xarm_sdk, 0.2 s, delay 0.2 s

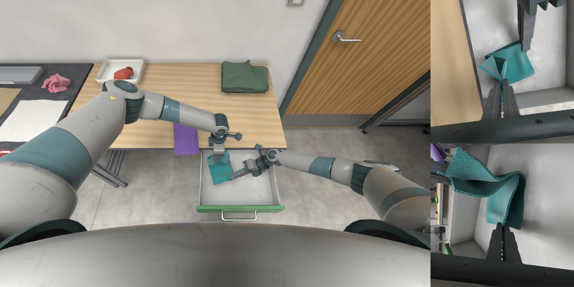R 435 -94 714, -11 70 -70, 11 -69 -71, 3. L 513 -17 796, -5 -1 -100, -100 -1 5, 5. Base. Head 0 60. Camera 123 -2 1610, 50 0 -87, 0 -100 0
right.set_servo_cartesian([434.8, -94.2, 714.3, -134.6, 0.0, 9.2])
right.set_gripper_position(19)
left.set_servo_cartesian([513.1, -16.9, 796.1, 176.9, -0.3, -89.4])
left.set_gripper_position(35)
base.move(0.0, 0.0, 0.0)
head.move(0.1, 59.9)

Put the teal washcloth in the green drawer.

right.set_servo_cartesian([444.5, -102.4, 701.8, -135.8, 0.0, 14.3])
right.set_gripper_position(6)
left.set_servo_cartesian([513.1, -16.9, 796.2, 177.0, -0.3, -89.5])
left.set_gripper_position(0)
